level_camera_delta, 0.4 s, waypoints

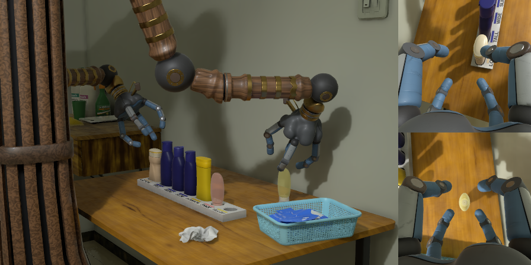R 265 348 1719, -28 80 53, 89 43 -17, 76, tips 0 -48 179, 48 0 179, 0 48 179, -48 0 179. L -186 319 2027, 57 74 -35, -17 -30 -94, 90, tips 0 55 179, 55 0 179, 0 -54 179, -54 0 179. Camera 495, 0 15 99, 100 1 0

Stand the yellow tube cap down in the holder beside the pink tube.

R501551500500500500483t500508500i492500500m500490500r510500500 L500500500500500500501t500500500i501500501m500500500r500500500
